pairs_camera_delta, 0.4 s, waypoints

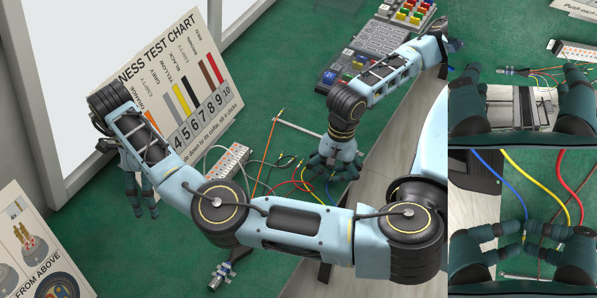R 256 71 1514, -4 77 64, -94 -24 24, 4, tips 19 -10 107, 19 10 106, -19 9 106, -19 -9 106. L -129 75 1275, 32 70 64, 33 -71 62, 112, tips 19 66 131, 19 -66 131, -19 -66 131, -19 66 131. Base. Camera 1121, 1 -71 -70

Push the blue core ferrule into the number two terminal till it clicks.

R: position x=-6 y=+25 z=+10 rotation rx=+3.6 ry=-0.2 rz=-1.9 grip=+5 thumb thumb_x=+0 thumb_y=-2 thumb_z=+2 index index_x=+0 index_y=+3 index_z=+3 middle middle_x=+0 middle_y=+3 middle_z=+3 ring ring_x=+0 ring_y=-3 ring_z=+3 | L: position x=+1 y=+0 z=+0 rotation rx=+0.2 ry=+0.1 rz=+0.0 | base forward=+0 left=+0 turn_left=+0.0
